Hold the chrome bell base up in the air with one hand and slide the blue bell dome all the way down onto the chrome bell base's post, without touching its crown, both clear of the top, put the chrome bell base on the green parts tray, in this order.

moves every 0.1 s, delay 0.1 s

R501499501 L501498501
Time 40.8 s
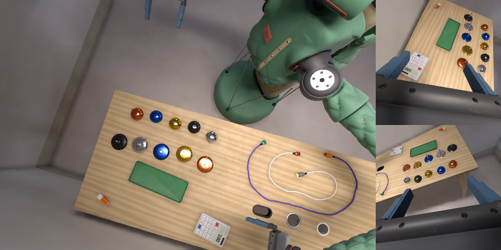C581 R480674372478560423407511536110e477733497 L548686187425564516518496598110e708672215

Re501494506
Re505482520
Re507475526
Re508474526 L501498502
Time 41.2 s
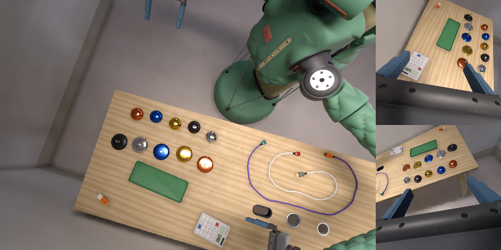C581 R480674372478560423407511536110e478729501 L548686186425564517518495598110e708672215

Re509472526
Re509473523
Re509474521
Re509475519 L501498501
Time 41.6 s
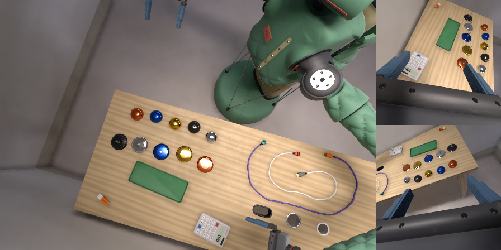C581 R480674372477560423407511536110e482717513 L548686187425564516518495598110e708672215

Re509475517
Re509476516
Re509477515
Re506484510
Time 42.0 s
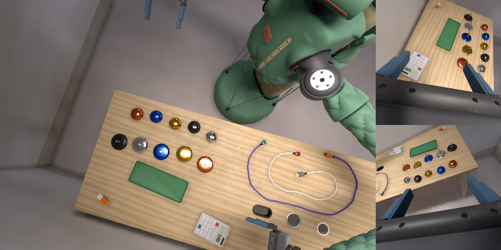C581 R480674372477560423407511536110e486706521 L548686187425564516518495598110e708672215

hold
hold
hold
L495497504500501502500
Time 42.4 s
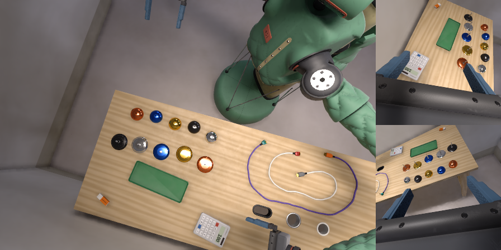C581 R480674372478560423407511536110e488701524 L548686187425564516518495598110e708672215

L489496507501501505500
L479496512503502508500
L469494517504504512500
L460493521504505515500
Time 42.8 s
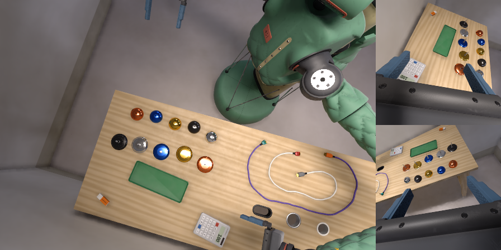C581 R480674372478560423407511536110e488701524 L541685190420557520521494598110e706674213

L456491523505504517500
L455489525506503518500
L455488526507502518500
L454486525508501518500
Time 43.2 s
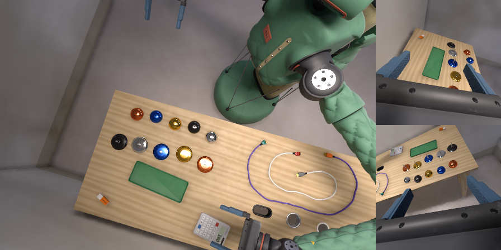C581 R480674372478560423407511536110e488701524 L519681201409530530529492595110e692684204

L454486524508499517500
L453487524509497517500
L453488524509496516500
L453491524510494515500
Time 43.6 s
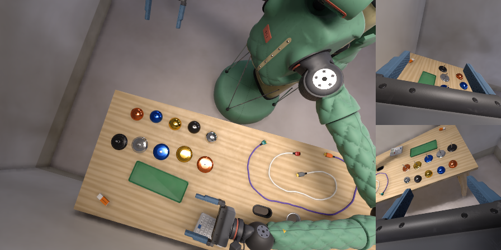C581 R480674372478560423407511536110e488701524 L501677209405507529528488595110e681690198

L454493523510492513500
L466497516508493508500
L478498512505495505500
L485499509504495503500
